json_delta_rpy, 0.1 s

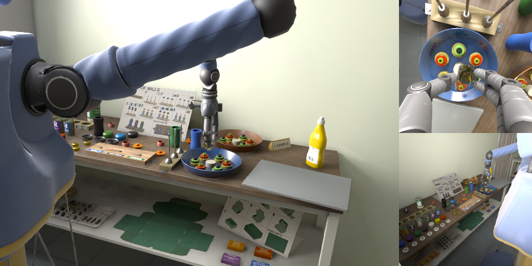R 506 -589 115, 3 -5 -100, 100 -7 4, 36, tips 0 -29 177, 15 28 178, -15 31 178. Base. Camera -792 -680 577, 94 10 -32, 12 -99 5

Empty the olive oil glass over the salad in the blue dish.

{"arm": {"position": {"x": -3.3, "y": 7.5, "z": -2.6}, "rotation": {"roll": 0.8, "pitch": 0.4, "yaw": -2.0}, "grip": 0.14}}
